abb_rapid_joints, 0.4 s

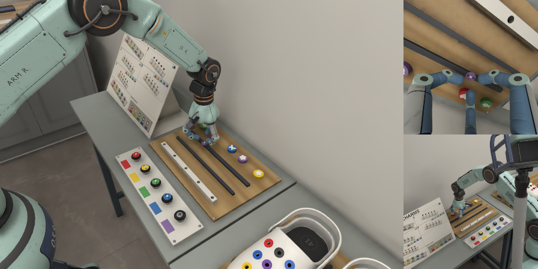R joints -14 49 80 -3 44 -83, 560 145 28, 0 0 -100, -15 99 0, 30, tips 0 -23 132, 20 11 133, -20 11 132. Torso joints 287. Base. Camera 240 -521 640, 33 71 -63, 90 -43 -2
MoveAbsJ [-14.0,49.2,79.9,-2.6,44.1,-83.1], vmax, fine, tool0;
g_MoveTo 29.8;
Set_thumb [0.0,-22.7,132.1];
Set_index [19.9,11.4,132.6];
Set_middle [-20.1,11.2,132.5];
Set_torso [287.3];
Set_base [0.0,0.0,0.0];

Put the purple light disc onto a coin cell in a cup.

MoveAbsJ [-13.9,51.6,79.3,-2.6,42.1,-83.1], vmax, fine, tool0;
g_MoveTo 29.3;
Set_thumb [0.0,-22.6,132.1];
Set_index [20.5,11.2,132.5];
Set_middle [-19.5,11.0,132.4];
